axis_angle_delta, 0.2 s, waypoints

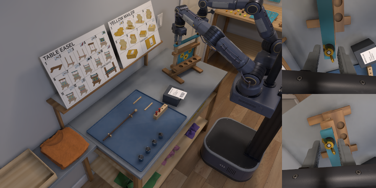R 556 -53 323, 1 0 -100, -90 43 -1, 32. L 609 161 322, 1 0 -100, -91 41 -1, 32. Base. Camera -62 1449 1159, 45 -58 -69, -79 -61 0

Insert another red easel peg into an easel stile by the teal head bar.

right position: 0.0 -0.1 0.7; rotation: -0.18 0.10 -0.98 0.2
left position: 0.0 0.1 0.7
base: 0.0 0.0 0.0
